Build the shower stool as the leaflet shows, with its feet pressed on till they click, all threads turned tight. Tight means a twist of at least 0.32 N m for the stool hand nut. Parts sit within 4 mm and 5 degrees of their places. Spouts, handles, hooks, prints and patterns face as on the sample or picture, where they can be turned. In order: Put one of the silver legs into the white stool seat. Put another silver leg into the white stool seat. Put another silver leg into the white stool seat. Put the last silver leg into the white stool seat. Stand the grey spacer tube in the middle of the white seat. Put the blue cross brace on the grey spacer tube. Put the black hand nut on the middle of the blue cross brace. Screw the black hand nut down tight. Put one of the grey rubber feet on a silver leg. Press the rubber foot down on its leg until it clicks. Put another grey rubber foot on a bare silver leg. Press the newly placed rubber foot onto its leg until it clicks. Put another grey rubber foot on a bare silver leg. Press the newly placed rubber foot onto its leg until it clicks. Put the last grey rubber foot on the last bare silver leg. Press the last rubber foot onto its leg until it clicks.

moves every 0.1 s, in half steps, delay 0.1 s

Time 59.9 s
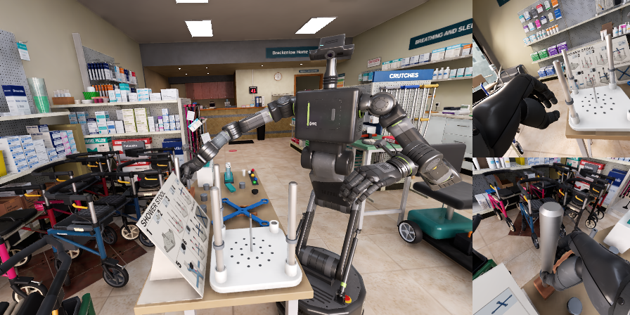C516 R431598483456585471444500583019t515527624i524562626m507561626r490540564l479539558e495547548 L581575388445583513579546541012t515466625i521440625m504440625r488439622l472437610e686578430

Rt500509498i499495498m499494497r500500497l501500497
Rr500500497
Rm500495498
Ri500496499r500500497l500500498
R502494500
R502470500r500501497l500500498e495484505
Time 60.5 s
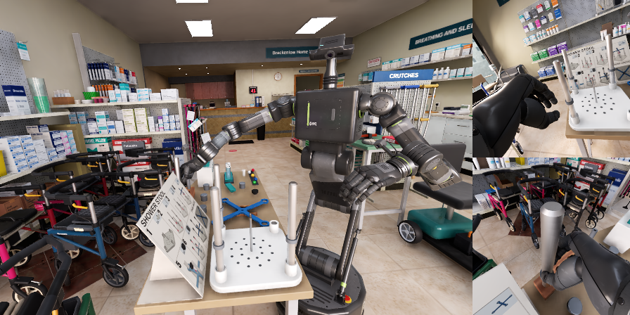C516 R431598483456585471444500583018t515527624i524561625m506560625r490540560l479539554e495547548 L581575388445583513579546541012t515466625i521440625m504440625r488439622l472437610e686578430

R502444502e490472508
R502420502
R508416502500498500500t501510498r499501499l500501499
R531418498500490500500t501511498i499495499m500494498
R562434496500480500500t501513497
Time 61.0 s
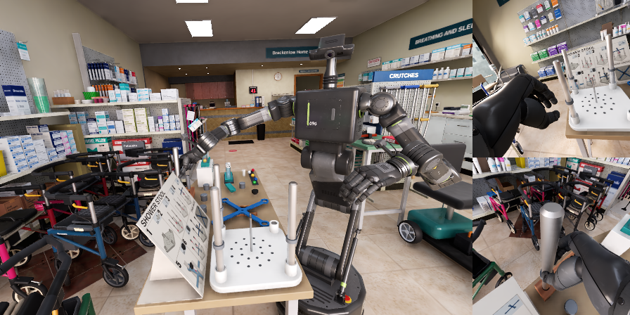C516 R432583483456585470443500582018t515528624i524561625m506560625r490541557l479540552e493540552 L581575388445583513579546541012t515466625i521440625m504440625r488439622l472437610e686578430

R591454492500468500500i499493498r500501499l500501499
R608474489500462500500m499493497e502486551
R613486484500460500500r500501499l500501499e502488539
R613488476500460500500r500501499e503494527
R611488465500460500500e502500511
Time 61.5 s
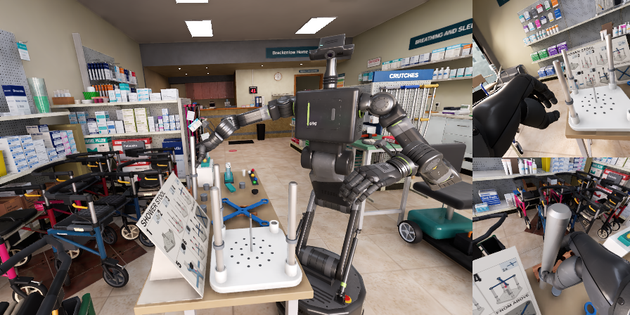C516 R457574480467585459422499562017t515528625i524561625m506559625r490542556l478541551e493537562 L581575388445583513579546541012t515466625i521440625m504440625r488439622l472437610e686578430

R608490458500460498500e501504496
R604492447500458498500e500510482
R600494440498460498500e498512467
R594496435498462500500e499516455
R593498433500464500500e499518445
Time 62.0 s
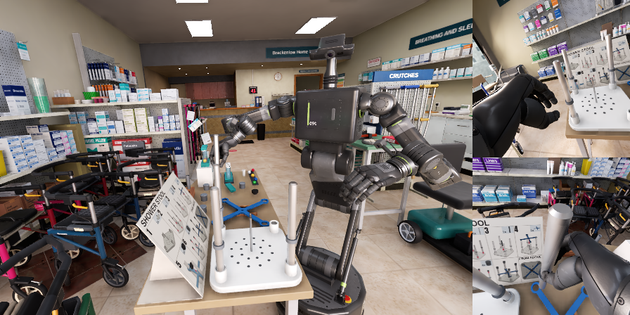C516 R484572467483585450405500531017t515528625i524561625m506559625r490543556l478541551e493540556 L581575388445583513579546541012t515466625i521440625m504440625r488439622l472437610e686578430

R595500433500466500500e502520439
R596504438500468500500e505520436
R601506443500468500500e509522434
R602510447500470498500e513524433
R602512449498472498500e518524432
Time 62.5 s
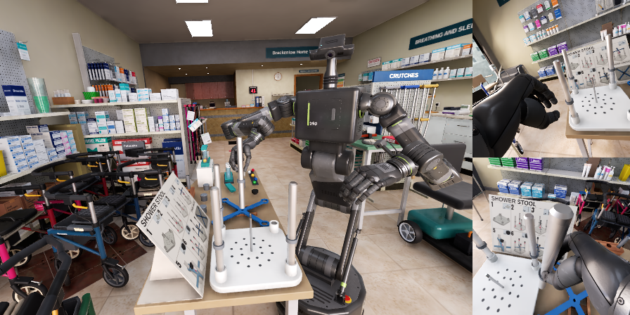C516 R509573451498585447400499502017t515528625i524561625m506559625r490543556l478541551e495546539 L581575388445583513579546541012t515466625i521440625m504440625r488439622l472437610e686578430

R603516451498474500500e522526431
R596516458500476500500e523524433
R584516466500480500500e524522442
R555522478500486500500e519520465
R529526489m501495498e511516488
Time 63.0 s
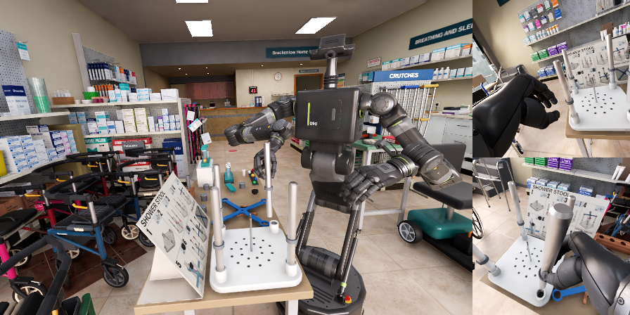C516 R534578439509585448402500481017t515528625i524561625m506559625r490543556l478541551e501552524 L581575388445582513579546542012t515466625i521440625m504440625r488439622l472437610e686578430

R509518498
R502506502498498498500
hold
hold
hold
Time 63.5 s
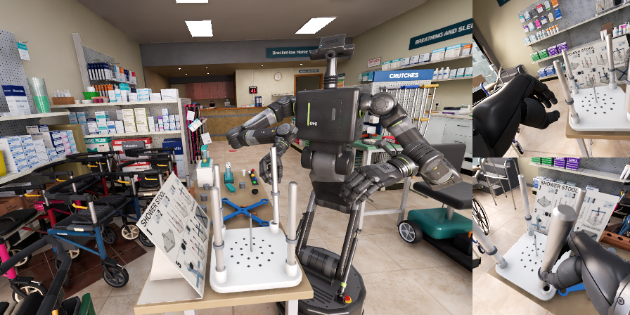C516 R536581438511585448402500479017t515528625i524561625m507560625r490543556l478541551e501553524 L581575388445582513579546541012t515466625i521440625m504440625r488439622l472437610e686578430

hold
hold
R497498504
hold
hold
hold
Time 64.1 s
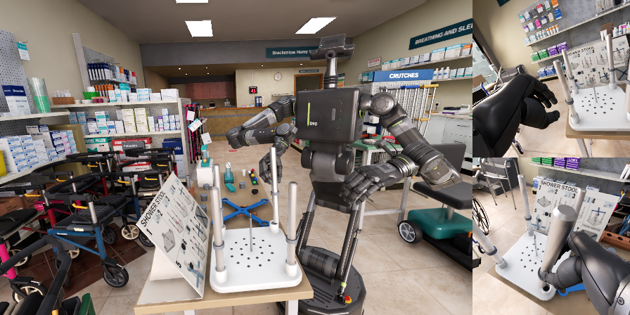C516 R536581438511585448402500479017t515528625i524561625m507560625r490543556l478541551e501553525 L581575388445582513579546541012t515466625i521440625m504440625r488439622l472437610e686578430

R500500502507500504500
R500504502513500505500
R502508500515500505500
R502514502513500505500
R502518502
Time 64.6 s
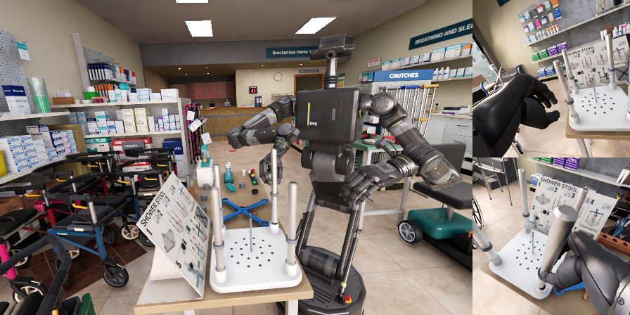C516 R536583439508590456402499479017t515528625i524561625m507560625r490543556l478541551e502552521 L581575388445582513579546542012t515466625i521440625m504440625r488439622l472437610e686578430

R500524502504500501500
R498532502
R500536502
R499536504e502510509
R499528504
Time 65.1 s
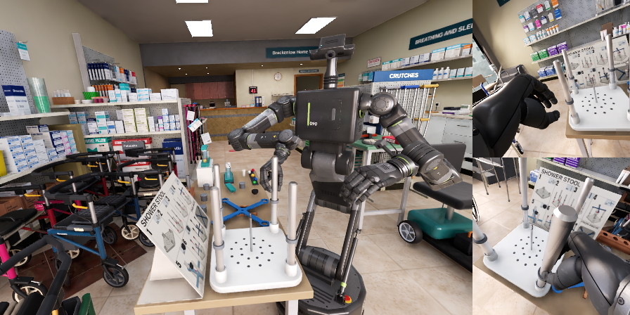C516 R536592439508590458402499479017t515528625i524561625m507560625r490543556l478541551e503555522 L581575388445582513579546541012t515466625i521440625m504440625r488439622l472437610e686578430

R500514502
R500504502t502513497
Ri498492498
hold
Rt501510497i498494498m499496498
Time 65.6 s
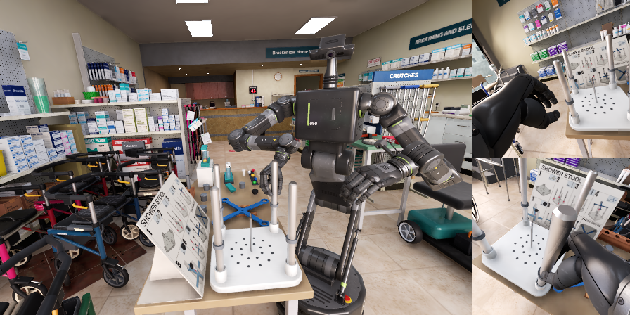C516 R536594439508590458402499479017t515528625i524561626m507560625r490543556l478541551e504556522 L581575388445582513579546541012t515466625i521440625m504440625r488439622l472437610e686578430

Rt500503499i500498499m500499499
R500496502t500499500i500501500m500501500
Rt500499500i501502500m501502500
R500494502t500498500i500502500m500502500
Rt500498500i500502500m500503500
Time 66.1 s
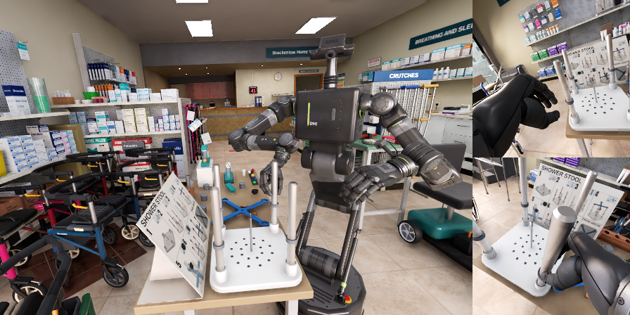C516 R536594439508590458402499479021t515526625i525563626m507561625r490543556l478541551e504556522 L581575388445582513579546541012t515466625i521440625m504440625r488439622l472437610e686578430

R499494506t500495500i500506500m500507500r500499502l500499501
R495486526t500491500i500511500m500513500r500497503
R488476549500502500500t500491500i499513500m500513500r500500505l501498505
R469472571502506498500t500495500i499509500r500499504l501499504
R448476579505514495500r500500507e469474573
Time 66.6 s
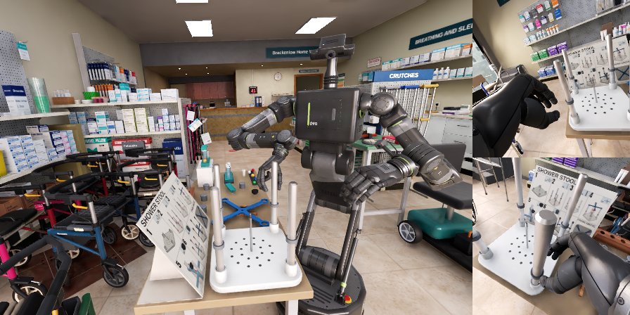C516 R533590447507591458402499481045t515516625i524576626m507576625r490541560l479539555e501554529 L581575388445582514579546542012t515466625i521440625m504440625r488439622l472437610e686578430

R424490573510522492500r500499505l500500502e471470576
R408502563512530490500e478472571
R403510556513534488500r500500502l500500502e482476570
R403510558511534488500e486472569
R406508561510534490500l500500502
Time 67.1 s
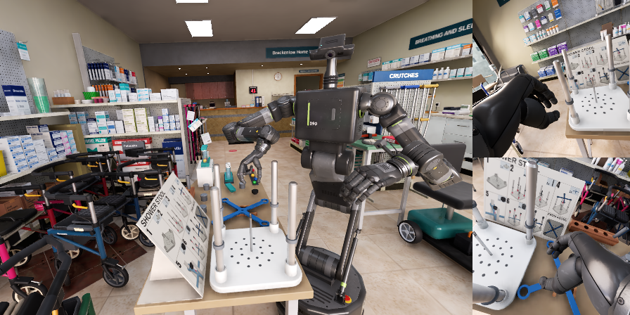C516 R511590464506593465401509506046t515516625i524577626m507577625r490540566l478539557e495547548 L581575388445582513579546541012t515466625i521440625m504440625r488439622l472437610e686578430

R408506565512534492500
R411504568512534492500
R413502570509534494500l501500501
R416500575509534496500
R421498578511534496500e500468549
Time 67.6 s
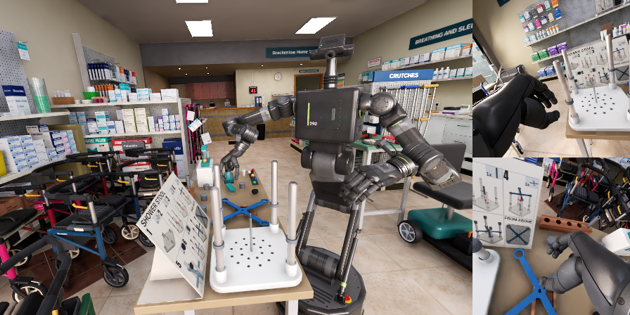C516 R487591482503596472408514537046t515516625i524577626m507577625r490540566l479539559e494541563 L581575388445582513579546541012t515466625i521440625m504440625r488439622l472437610e686578430

R425496581513532498500
R425494581512532500500
R424498583512532500500
R423498581513534498500
R421500578511532498500
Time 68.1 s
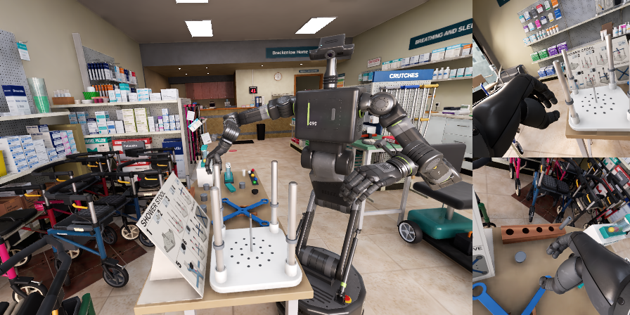C516 R467591503498598482423510563046t515516625i524577626m507577625r490540566l479539559e495535574 L581575388445583513579546541012t515466625i521440625m504440625r488439622l472437610e686578430

R419500578511532498500
R417500577511532498500
R418500575511532498500e498488502
R416500575511532498500
R416502575511532496500
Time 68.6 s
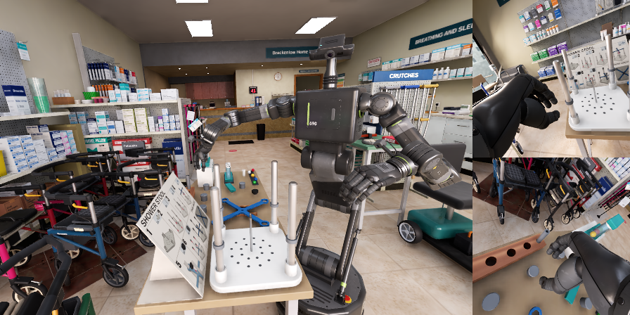C516 R446592524497600492444505583046t515516625i524577626m507577625r490540566l479539559e496532576 L581575388445583513579546541012t515466625i521440625m504440625r488439622l472437610e686578430

R416504573511530496500
R419508570509530496500
R431526558507526497500
R449544543506518499500
R471548523504510501500
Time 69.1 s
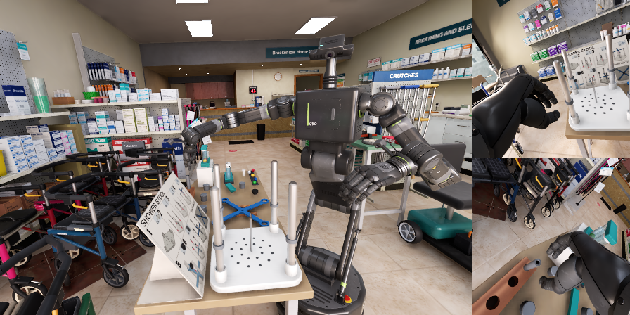C516 R427598540500600499466501594046t515516625i524577626m507577625r490540566l479539559e494535568 L581575388445583513579546541012t515466625i521440625m504440625r488439622l472437610e686578430

R488538508
R500522500
hold
hold
hold
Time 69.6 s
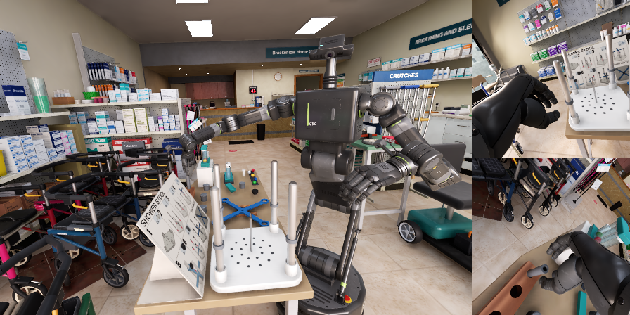C516 R425603541500600500468500595046t515516625i524577626m507577625r490540566l479539559e494538566 L581575388445583513579546541012t515466625i521440625m504440625r488439622l472437610e686578430

hold
hold
R502496498
R503496496
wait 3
R506516501t500503500i500497500m499498500
R507536504502500498500t500506500i500494500m499495500
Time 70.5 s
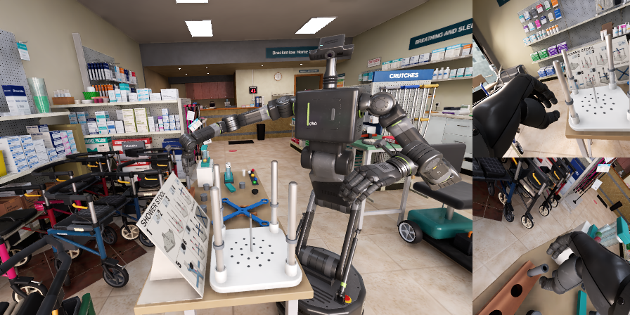C516 R425603541500600500467500595046t515516625i524577626m507577625r490540566l479539559e494538566 L581575388445583513579546541012t515466625i521440625m504440625r488439622l472437610e686578430

R505542503
R502532500t500505500i500494500m500495501
R502514500t500505500i500494500m500496500
R502502500t500505500i500494500m500495500
Rt500505500i500494500m500494500
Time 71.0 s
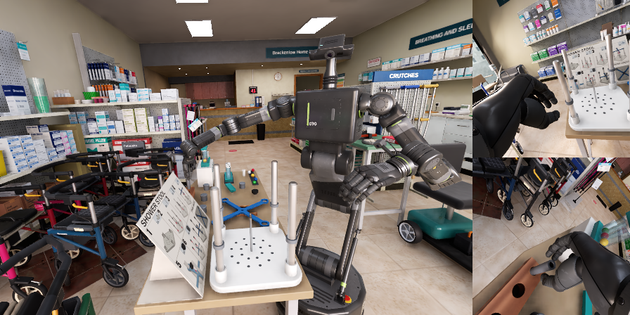C516 R426611542500600501467499595030t515524625i524568626m506570625r490540566l479539559e494541564 L581575388445583513579546541012t515466625i521440625m504440625r488439622l472437610e686578430

Rt500505500i500494500
Rt500505500i500494500m500495500
Rt500505500i500494500m500494500
Rt500506500i500494500m500494500
Rt500501500i500497500m500495500
